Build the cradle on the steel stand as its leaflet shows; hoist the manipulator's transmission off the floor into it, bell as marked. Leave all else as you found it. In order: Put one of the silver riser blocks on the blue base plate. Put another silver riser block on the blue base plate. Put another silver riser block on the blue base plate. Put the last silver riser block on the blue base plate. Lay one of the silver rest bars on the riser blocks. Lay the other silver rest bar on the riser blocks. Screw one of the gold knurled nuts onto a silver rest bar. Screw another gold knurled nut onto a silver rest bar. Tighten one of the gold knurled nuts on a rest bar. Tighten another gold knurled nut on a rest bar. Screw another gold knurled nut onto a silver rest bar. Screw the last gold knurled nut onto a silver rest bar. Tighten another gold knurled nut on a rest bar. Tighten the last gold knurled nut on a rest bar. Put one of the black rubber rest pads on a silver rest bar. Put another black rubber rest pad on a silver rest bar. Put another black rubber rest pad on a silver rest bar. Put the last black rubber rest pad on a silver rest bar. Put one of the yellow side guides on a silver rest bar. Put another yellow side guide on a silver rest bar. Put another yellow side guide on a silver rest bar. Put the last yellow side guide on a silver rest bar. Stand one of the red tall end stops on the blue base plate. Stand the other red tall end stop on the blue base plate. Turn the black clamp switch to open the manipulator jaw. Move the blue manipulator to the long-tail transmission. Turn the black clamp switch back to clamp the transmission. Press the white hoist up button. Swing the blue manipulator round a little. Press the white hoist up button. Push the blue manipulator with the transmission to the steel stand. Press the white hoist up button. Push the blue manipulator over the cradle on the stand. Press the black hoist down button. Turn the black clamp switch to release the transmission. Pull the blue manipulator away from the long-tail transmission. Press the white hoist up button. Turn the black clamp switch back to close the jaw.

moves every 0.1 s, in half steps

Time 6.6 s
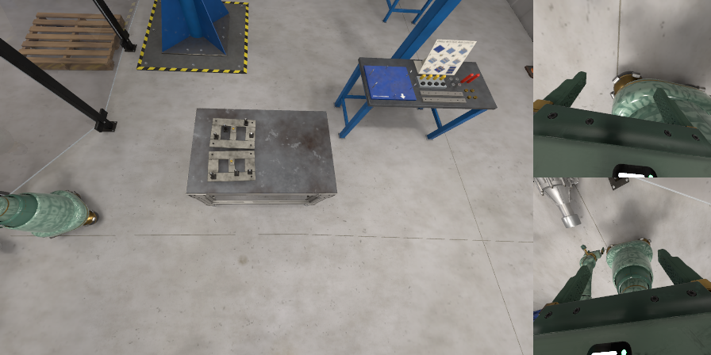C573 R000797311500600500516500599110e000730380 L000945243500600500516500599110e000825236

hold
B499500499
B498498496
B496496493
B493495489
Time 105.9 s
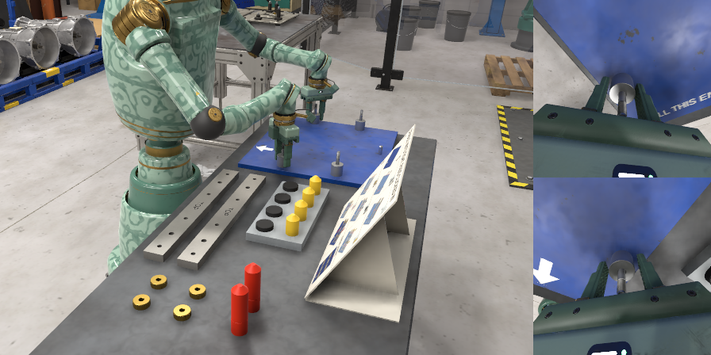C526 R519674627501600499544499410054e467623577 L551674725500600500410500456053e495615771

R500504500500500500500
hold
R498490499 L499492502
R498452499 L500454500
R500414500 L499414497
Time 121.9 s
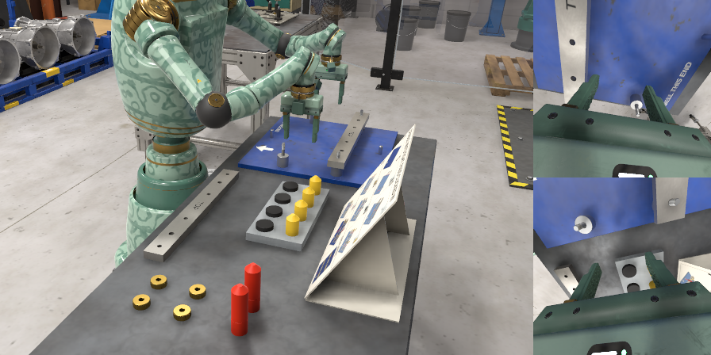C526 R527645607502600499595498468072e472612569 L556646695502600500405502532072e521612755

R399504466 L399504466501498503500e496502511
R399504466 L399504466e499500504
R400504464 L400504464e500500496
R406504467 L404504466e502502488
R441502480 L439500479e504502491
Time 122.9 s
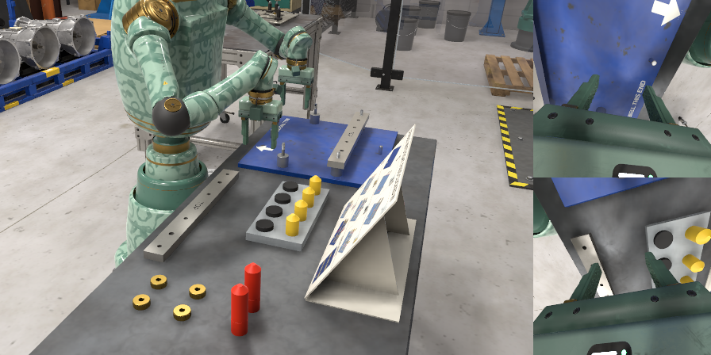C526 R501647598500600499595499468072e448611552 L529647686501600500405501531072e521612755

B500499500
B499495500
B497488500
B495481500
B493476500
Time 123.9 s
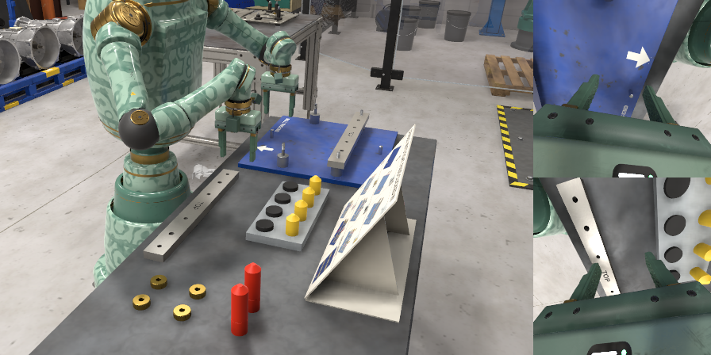C526 R486647573500600499595499468072e434611530 L514647662501600500405501532072e507612733

R499498502 B487450500
B487448500
B486447500
B486448499
B486448499
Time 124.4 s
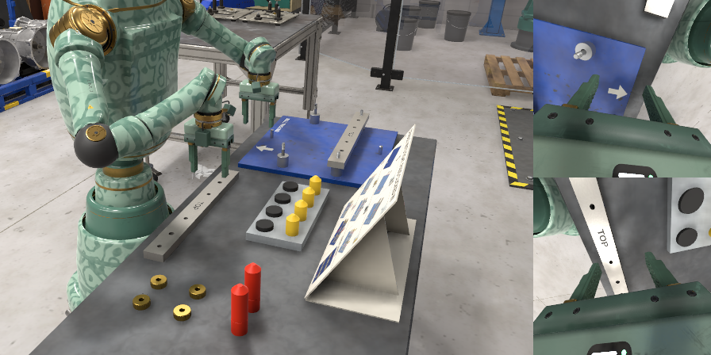C526 R469647548500600499595499468072e418611505 L498647636501600500405501532072e491612708

B487449500
B488452500
B488454500
B489458500
B490461499
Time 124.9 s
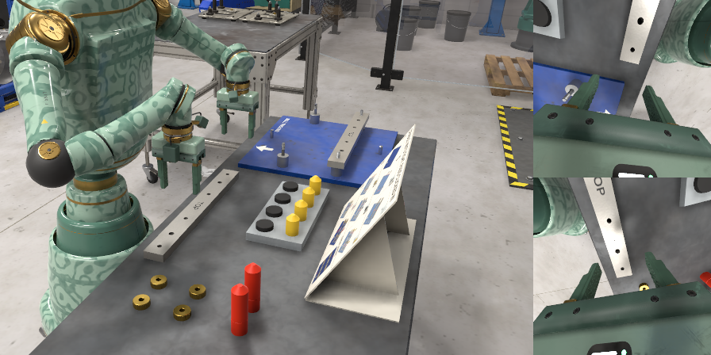C526 R455647526500600499595499467072e403611482 L483647614501600500405501532072e476612685

B491466499
B493472500
B494478500
B495483500
B497490500
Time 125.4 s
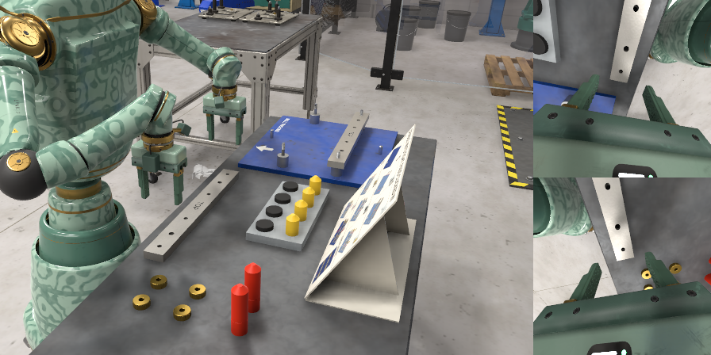C526 R447647514500600499595499467072e395611470 L476647602501600500405501532072e468612672

hold
hold
hold
hold
hold
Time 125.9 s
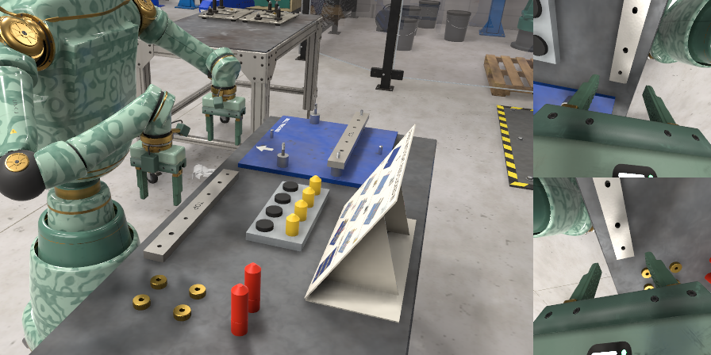C526 R447647514500600499595499467072e394611469 L476647602501600500405501532072e467612671

hold
hold
R499540502 L499540502
R499582502 L499582502
R499596504e458568544 L501596503e431572495
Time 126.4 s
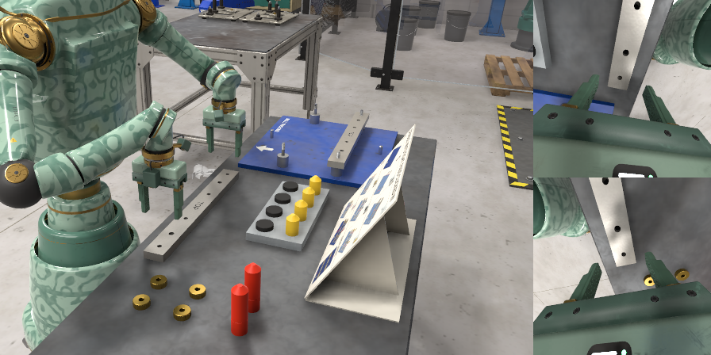C526 R447658514500600499595500467072e391617472 L476659603500600500405500532072e462619671

R500592504501500498500e459562547 L501594503e430564493
R499582502e466546539 L499584502498500499500e443548493
R497568501e473532531 L499568502e457534495
R499548502e481522521 L499548502
R500528500 L500528500
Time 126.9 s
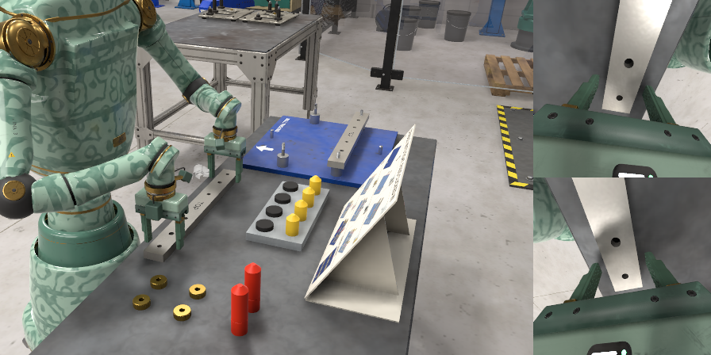C526 R447677515500600500595500467072e383628482 L476677603500600500405500532072e448631669

R500512500 L500512500
L498504499
hold
R500498500500498500460 L500500500500500500460
R498500499500498500460 L500498500500500500460
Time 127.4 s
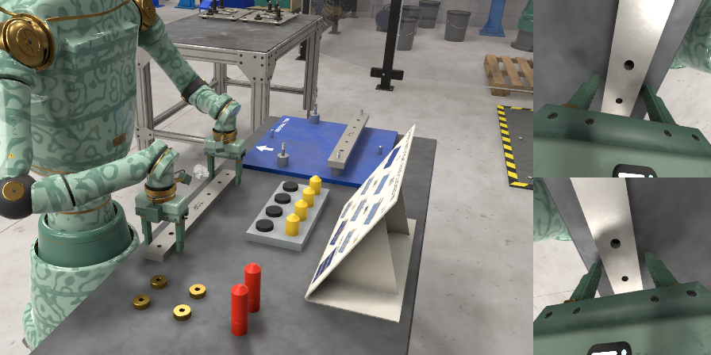C526 R447678515500600499595499468057e383629482 L476678603500600499405500532057e447631669

R498500499500500500460 L500498500500500500460
R500500500500500500460 L499498502500500500460
R500492500500500500490 L499492502500500500490
R500456500500502500490 L500454500500500500490
R500412500500502500490 L500412500500500500490
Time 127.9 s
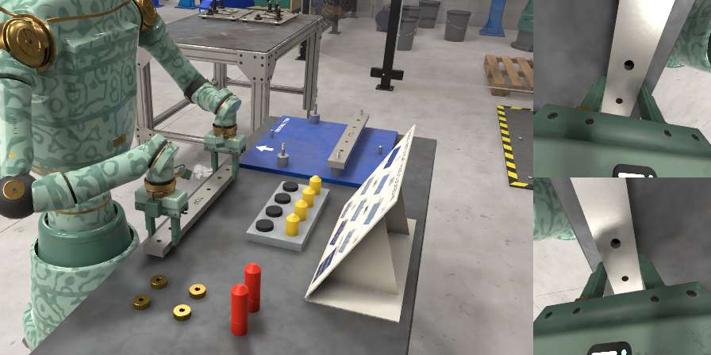C526 R447672515500600499595500468050e383627481 L476672603500600500405500532050e449630670

R501394503 L501396503
R505396508 L505396508
R516406525 L516404525e552436526
R527418547503500499500 L525418546e531440542
R539440566 L537442567e509452557
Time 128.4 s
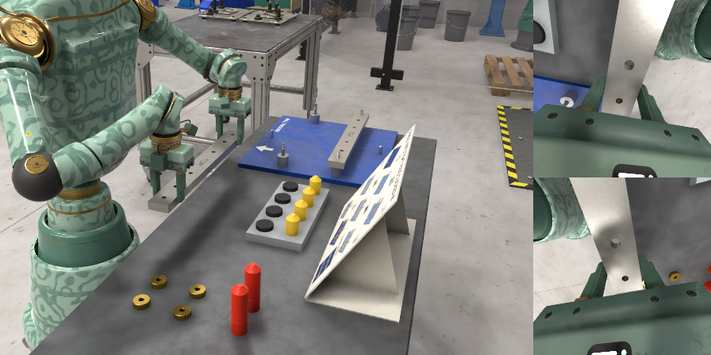C526 R452647523500600499595499468050e400613473 L481647611500600500405500532050e463614677

R547464580 L545466579e487466562
R550478587e583482551 L549484585500500500500e474478558
R552486590e578486559 L550492589e469482554
R550490589 L550496589e472484547
R545492583 L545494583e476486536
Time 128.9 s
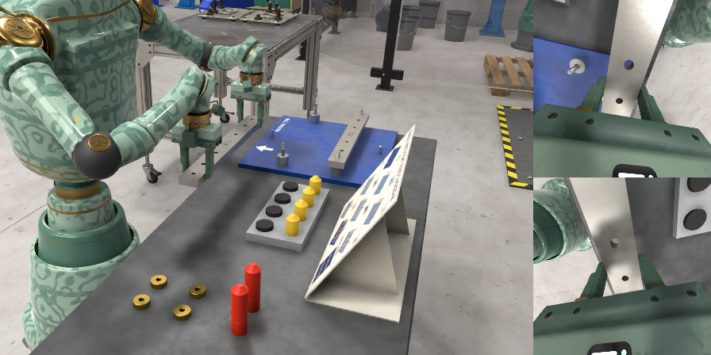C526 R465645546499600499595500467050e423609488 L494645634499600498405500532050e456609692

R530492552 L527494553e488490521
R509492516 L508494518e500494506
Le504496500
hold
hold
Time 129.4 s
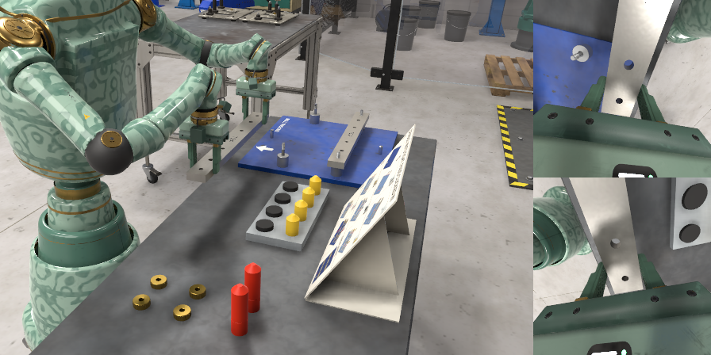C526 R468644550500600499595500468050e427609494 L497645638500600498405500532050e454608695

B500504500
B501511500
L499498504 B502519500
B502526500
B503533499
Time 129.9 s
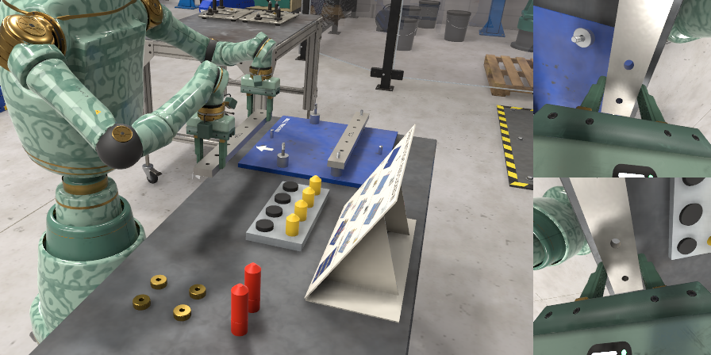C526 R472644559500600499595500468050e430609502 L501645647500600499405500532050e457608702

B503539499
R499494502 B504545499
B504550499
B504554500
L497496501504498500500 B505557500
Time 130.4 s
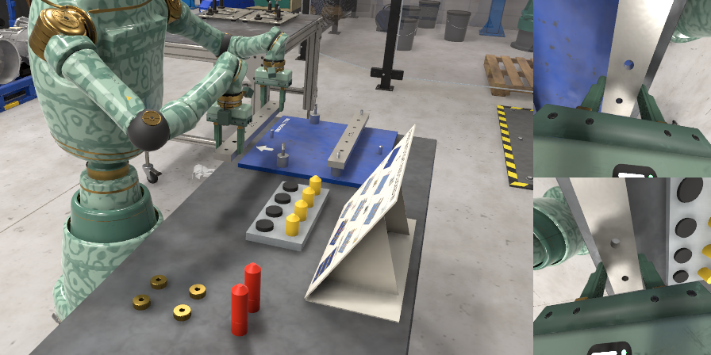C526 R482644584500600499595500467050e440609525 L511645672500600499405500532050e467608726

B505557499
R498494499503500497500 B505559499
B505558499
B505556499
B504554500
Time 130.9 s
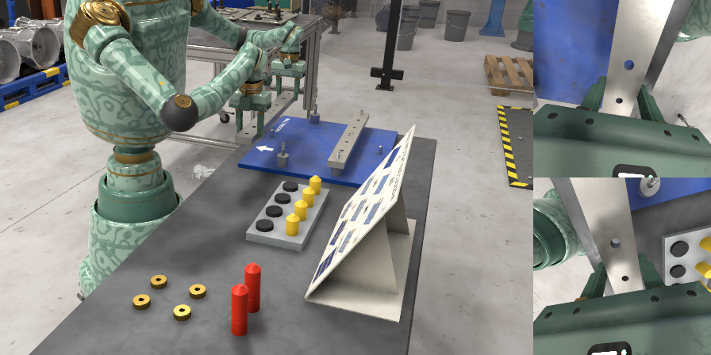C526 R495644613500600500594500467050e452609554 L524645701500600499405500533050e481608755

B504551500
B504546499
B503540499
B503533500
B503526500
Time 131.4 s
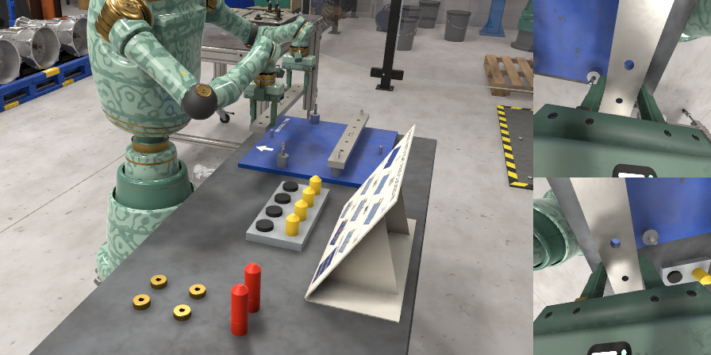C526 R504644634500600500594500467050e462609577 L534645722500600499406500533050e491608777

B502519500
B501511500
hold
hold
hold
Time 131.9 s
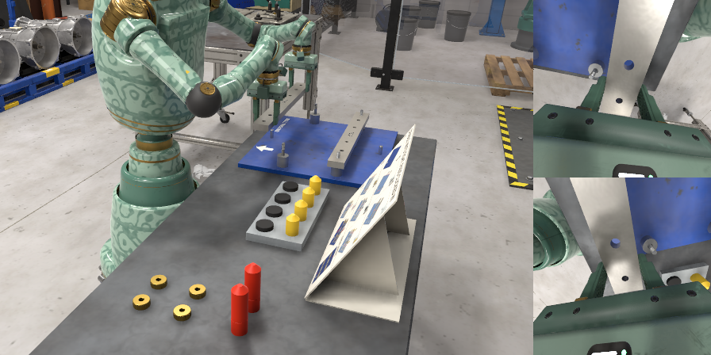C526 R505644637500600500594500467050e464609582 L535645725500600500406500533050e493608782

hold
R538504489 L536508490
R575518477 L570522477
R575532477501500498500 L570536477502498501500
R551536485e498530540 L548540486e505540448
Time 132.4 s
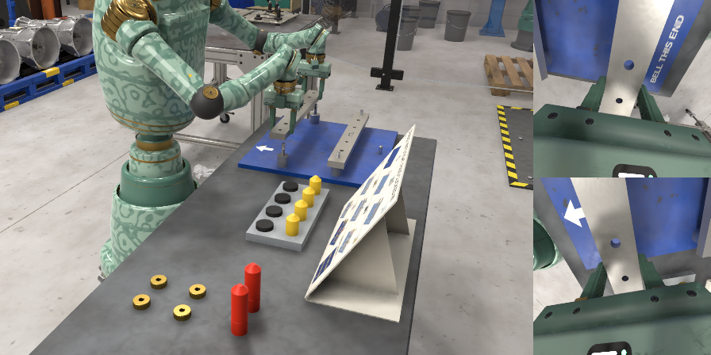C526 R519651633499600500595501468050e465612587 L548651721499600499405499532050e498612772

R522520493500500496500 L519522494e496528471
Le498508493
L498494499503498499500
L500496500
hold
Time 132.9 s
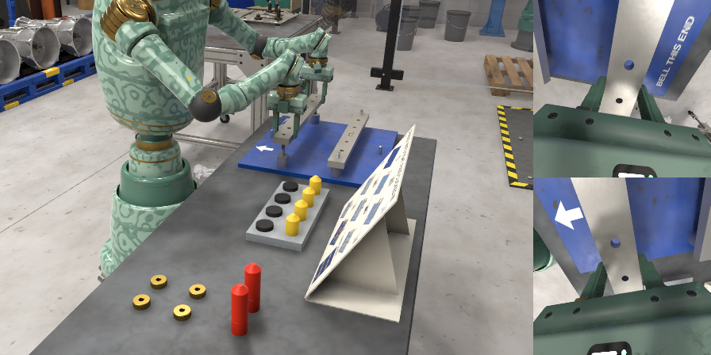C526 R521653632501600500595500468050e464615590 L550654721500600499405500532050e497616768

R500496500
R500500500 L500498500
R498504499498502499500 L500504500
R498508499 L498508499
R498510499 L497510501
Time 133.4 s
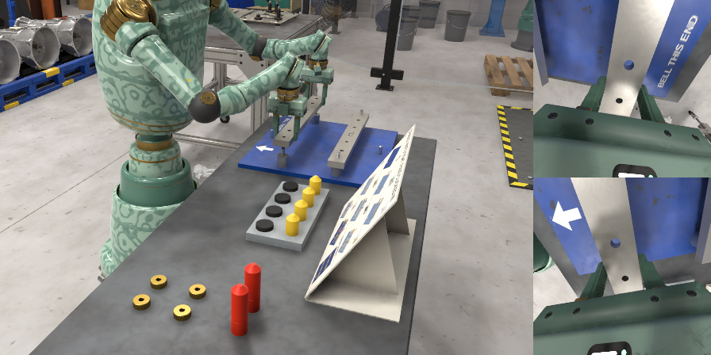C526 R521655632501600500595500468050e463616591 L550656721500600500405500532050e497617767

R497508501 L497508501
R497504501 L497504501
R498498499
hold
hold
R498518499 L498518499
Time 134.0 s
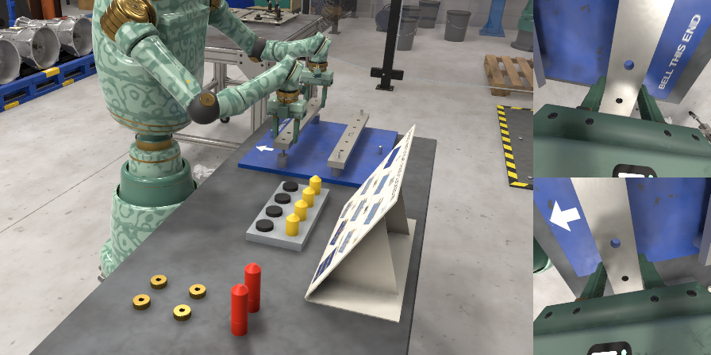C526 R521657633501600500595500468050e463617591 L550657721500600500405500532050e496618767

R498540499 L498540499
R498536499 L497536501
R499524502497500501522 L497522501500500500522
R497510501 L499508502
hold
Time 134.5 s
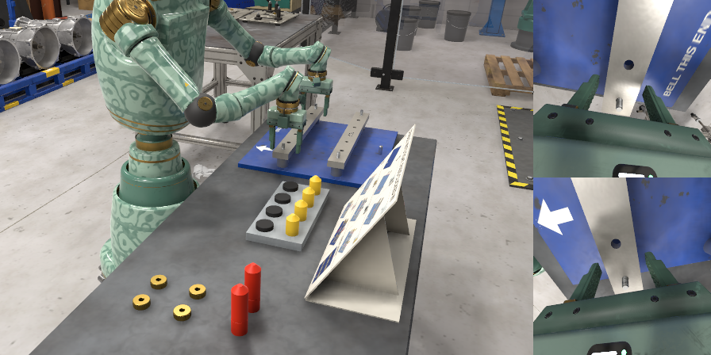C526 R521665633500600500595500468072e461621594 L550665721500600499405500532072e493622765

L498500499
R500494500 L498492499
R500456500 L498454499
R497416497500500500482 L497416497500500500482
R489408479 L492408482
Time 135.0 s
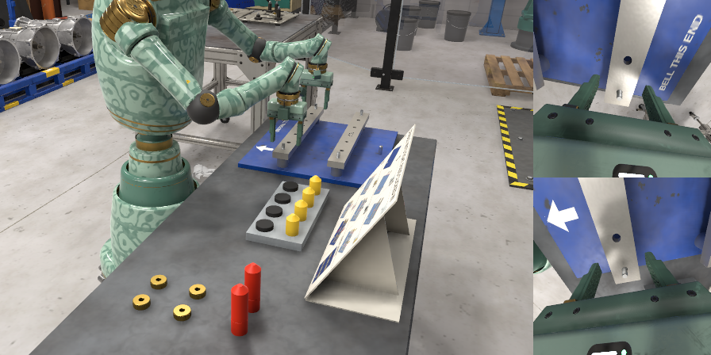C526 R521656632500600499595500468070e463617591 L550656720500600499405500532057e497617767

R480422456 L483418461500500500500e538456501
R469456430e477476431 L473452434e534478479
R460486412e451496430 L467484413e529494457
R455500404499502502500e441502431 L462496402
R453504403 L460498402e530492449
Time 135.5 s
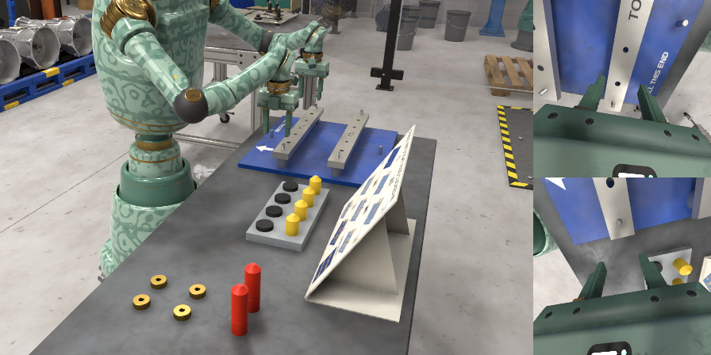C526 R512645613501600499594499467054e455611573 L542645701500600500405501532054e506612760

R456506407 L461500406
R457504405 L462500407
R455504404 L463502405
R458504412e435500463 L462500407
R475502448 L461500406e506506421
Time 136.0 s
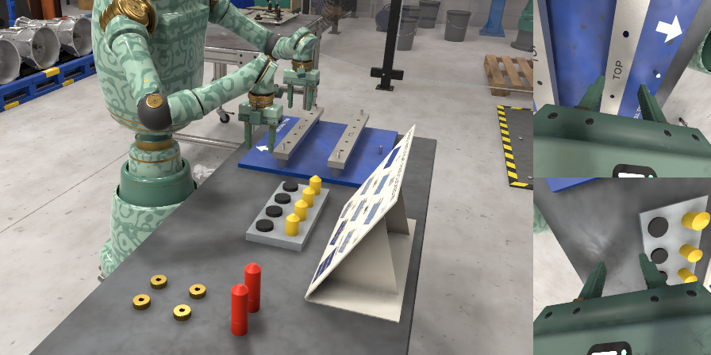C526 R500647587500600499594499467054e436611559 L532646675500600500405500532054e512610742

L461502404e502506415
L462500407e498504414
L462502407e492502414
L463500405498502499500e486498413
L461500404e480498411
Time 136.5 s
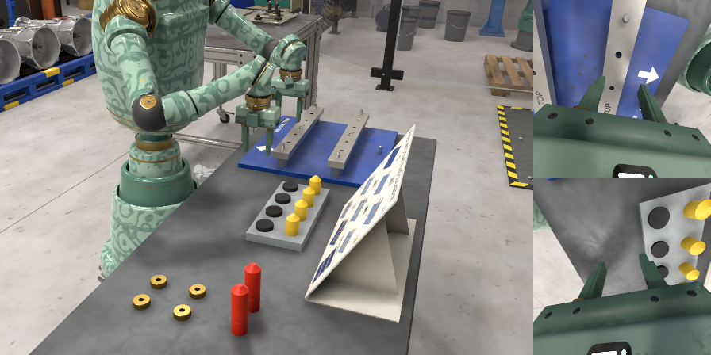C526 R499647585500600499594500467054e435611558 L522646648500600500405500533054e511610717

L462502407e474496411
L465502412e470494416
L477500447
L493498485
hold
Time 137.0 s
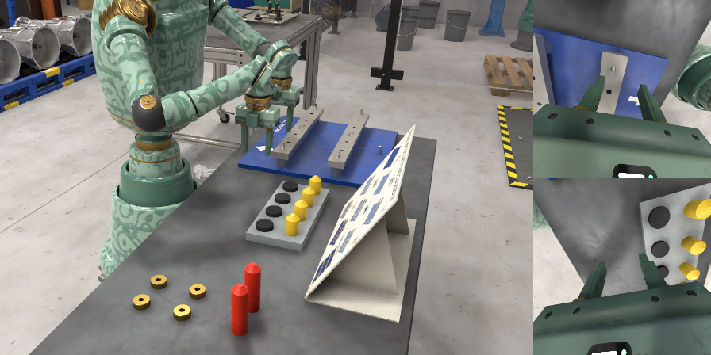C526 R499647585500600499594500467054e435611558 L515647630500600500406500533054e506609700

hold
hold
B500498500
B500493500
B501488500
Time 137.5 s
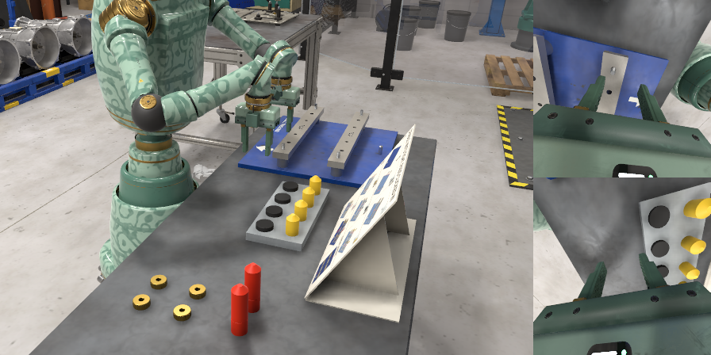C526 R499647584500600499594500467054e435611557 L514647630500600499406501533054e505609699

B501483500
B501478500
B502473500
B502468500
B502464500
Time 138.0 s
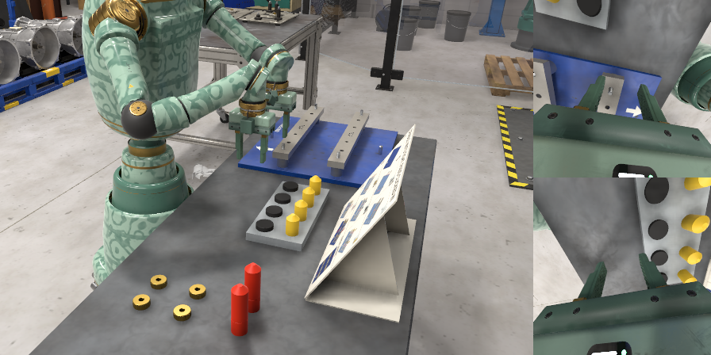C526 R495647571500600499594500467054e431611544 L511647616500600499406501533054e502609686

B502460500
B502456500
B503453501
B503450501
B503447500
